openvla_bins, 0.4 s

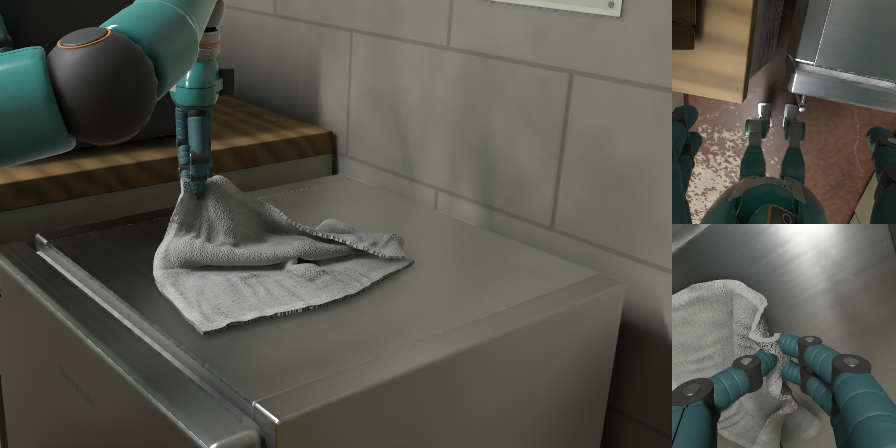R -167 -54 1040, -3 94 33, -23 -33 92, 0, tips 0 -14 144, 12 1 147, -12 2 146. L -427 -177 1040, -4 94 34, 74 25 -63, 126, tips 0 75 145, 12 -74 147, -12 -74 147. Camera 1256, 3 -94 -34

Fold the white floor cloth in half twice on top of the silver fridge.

138 148 71 129 118 125 0 128 128 128 128 128 128 128 128 128 128 128 128 128 128 128 255 128 128 128 128 128 128 128 128 128
